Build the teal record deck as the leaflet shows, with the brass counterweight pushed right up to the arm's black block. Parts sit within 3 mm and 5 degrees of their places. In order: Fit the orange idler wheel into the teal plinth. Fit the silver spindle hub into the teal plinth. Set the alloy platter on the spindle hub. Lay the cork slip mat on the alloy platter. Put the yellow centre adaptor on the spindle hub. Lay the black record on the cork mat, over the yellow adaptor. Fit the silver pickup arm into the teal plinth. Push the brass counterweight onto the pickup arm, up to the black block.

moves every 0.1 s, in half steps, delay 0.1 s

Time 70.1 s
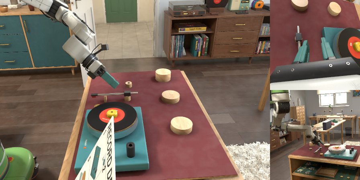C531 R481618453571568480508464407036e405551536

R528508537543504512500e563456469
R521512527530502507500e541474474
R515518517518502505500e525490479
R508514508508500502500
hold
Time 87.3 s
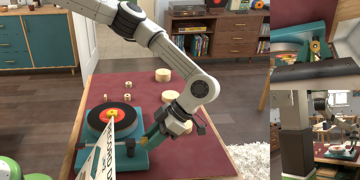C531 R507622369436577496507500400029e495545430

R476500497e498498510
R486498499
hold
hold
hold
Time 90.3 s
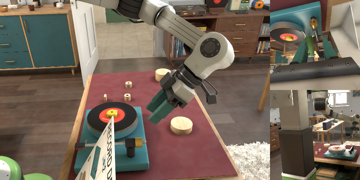C531 R511596370436577496507500400042e499532436

hold
hold
hold
hold
hold
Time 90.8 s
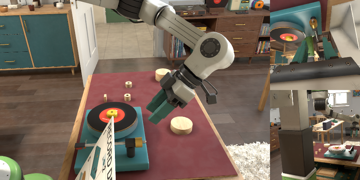C531 R511597370436577496507500400042e499532436

done
